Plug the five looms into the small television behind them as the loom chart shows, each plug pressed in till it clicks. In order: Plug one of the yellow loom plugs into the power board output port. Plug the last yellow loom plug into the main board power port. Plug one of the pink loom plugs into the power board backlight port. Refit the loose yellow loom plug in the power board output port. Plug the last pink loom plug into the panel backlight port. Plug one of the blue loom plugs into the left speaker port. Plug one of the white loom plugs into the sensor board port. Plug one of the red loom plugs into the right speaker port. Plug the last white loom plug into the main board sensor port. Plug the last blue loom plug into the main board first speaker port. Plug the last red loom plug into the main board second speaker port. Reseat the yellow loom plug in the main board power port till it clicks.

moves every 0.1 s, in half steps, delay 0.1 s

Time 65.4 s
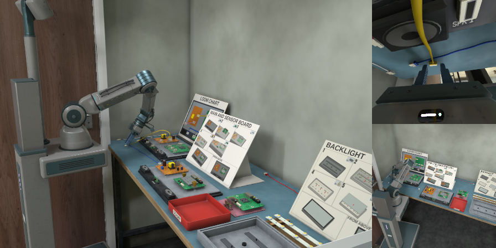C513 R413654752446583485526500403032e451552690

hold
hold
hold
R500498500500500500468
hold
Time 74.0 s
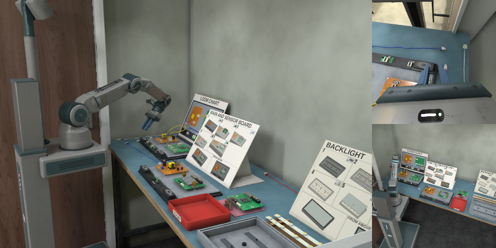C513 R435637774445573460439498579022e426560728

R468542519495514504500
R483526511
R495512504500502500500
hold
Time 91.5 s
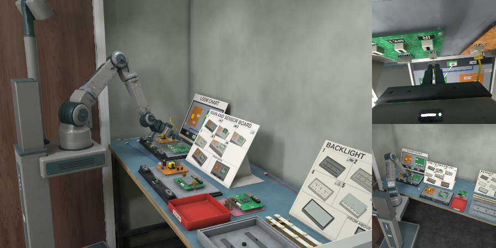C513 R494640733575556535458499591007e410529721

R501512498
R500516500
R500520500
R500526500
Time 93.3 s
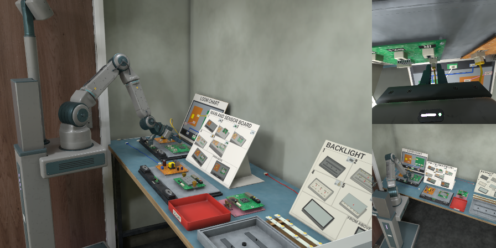C513 R494643733575556536457499590014e412532722

R492494494
R481488489
R465476484499500502500
R451466480498500503500
R435464478492500512500
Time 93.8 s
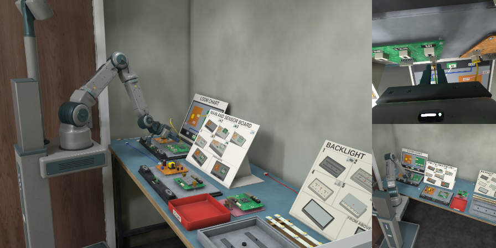C513 R490641731575556536457499590014e410529720

R422472484486500524503
R413484505479500539500
R407494525471498551500
R404502547467498560500
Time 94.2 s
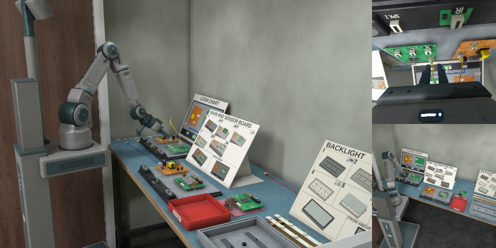C513 R475635728565570530457500590017e399515711

R405504564465498563503
R411506580465498563500
R415508592465496563500
R421512604467496564500
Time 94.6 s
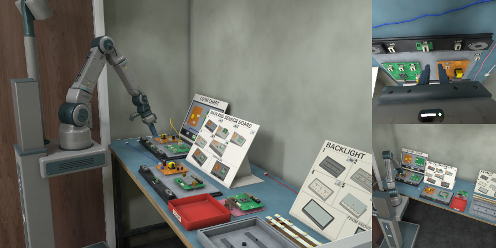C513 R456636740529595511455504589020e398509703

R429516611468496563500
R435520613470498564500
R437522609470498564503
R441524596469498566500
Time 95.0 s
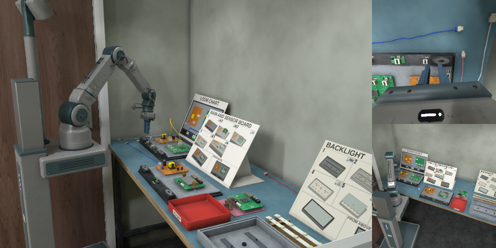C513 R441639762487598487452505587020e410523715

R445524576470498564500
R455526549475498556500
R468526527482500546500
R481524511488500528500
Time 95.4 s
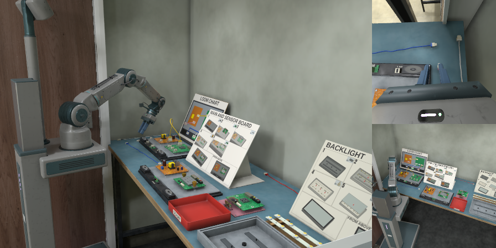C513 R430643778449579467449502586023e420554730

R491520503494500516500
R496510502498500506500
R500506500
hold
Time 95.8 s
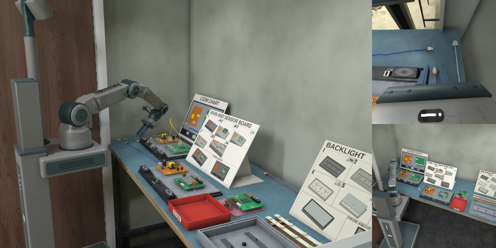C513 R427647779438570463449500586023e423567733

hold
hold
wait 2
R498510499
R498520499
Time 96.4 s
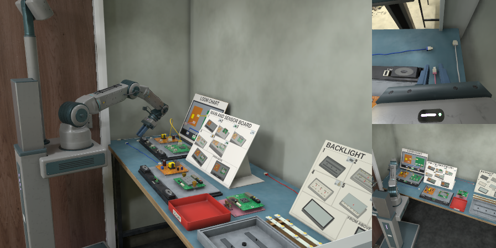C513 R427647779438570463449500586023e423567733

R498528499
R500530500
R500524500
R500516500
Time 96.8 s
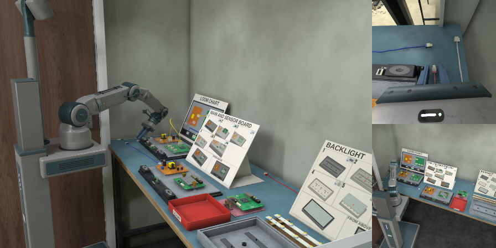C513 R427653779438569463449500586023e423571734

R500508500
hold
hold
hold
R500498500500500500477
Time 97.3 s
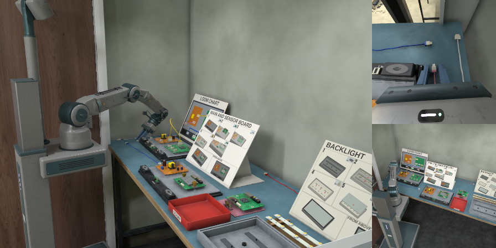C513 R427655779438570463449500586023e423573734

hold
R500500500
hold
hold
hold
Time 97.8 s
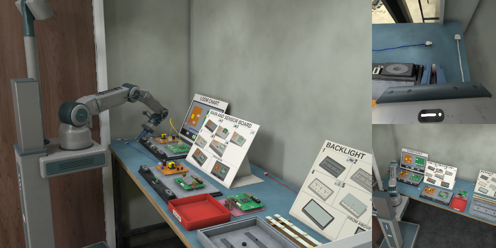C513 R427655779438570463449500586011e423573734

R499490497
R499478497504498501500
R496454492516494501500
R493434486528490502500
R492410476542484499500
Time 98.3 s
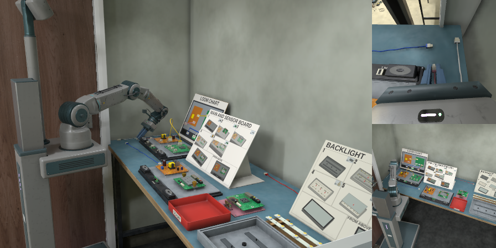C513 R427650778439571465447496585011e424566732

R492400468554476498500
R499404461563470496500
R509418458567468494500
R524440456569466490500
